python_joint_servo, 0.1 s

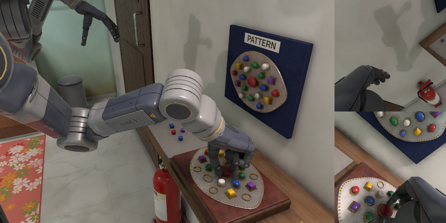R joints -45 41 74 109 -18 -88 -42, 496 -249 44, 0 0 -100, 100 2 0, 10, tips 15 29 125, 15 64 126, 6 44 68, -10 42 60, -22 41 54. L joints -89 -66 137 129 80 -107 21, 333 341 232, 0 0 -100, -100 0 0, 96, tips 15 12 123, 21 -106 124, 4 -106 125, -13 -107 122, -28 -104 102. Torso joints 568. Base. Camera 227 -611 424, 31 83 -47, 93 -37 -4
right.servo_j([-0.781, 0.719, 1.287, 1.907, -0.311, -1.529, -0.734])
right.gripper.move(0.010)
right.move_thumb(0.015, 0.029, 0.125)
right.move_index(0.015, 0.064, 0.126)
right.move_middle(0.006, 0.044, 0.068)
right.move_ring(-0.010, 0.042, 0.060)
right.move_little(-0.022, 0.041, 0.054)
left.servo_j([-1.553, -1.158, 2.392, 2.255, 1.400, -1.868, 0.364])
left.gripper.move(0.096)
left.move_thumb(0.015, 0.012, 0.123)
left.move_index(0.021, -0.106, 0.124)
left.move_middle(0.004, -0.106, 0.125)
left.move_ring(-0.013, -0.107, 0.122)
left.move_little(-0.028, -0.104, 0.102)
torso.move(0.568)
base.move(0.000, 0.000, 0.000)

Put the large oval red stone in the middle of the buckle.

right.servo_j([-0.781, 0.719, 1.287, 1.906, -0.312, -1.529, -0.733])
right.gripper.move(0.011)
right.move_thumb(0.015, 0.028, 0.125)
right.move_index(0.015, 0.066, 0.126)
right.move_middle(0.006, 0.044, 0.067)
right.move_ring(-0.010, 0.041, 0.060)
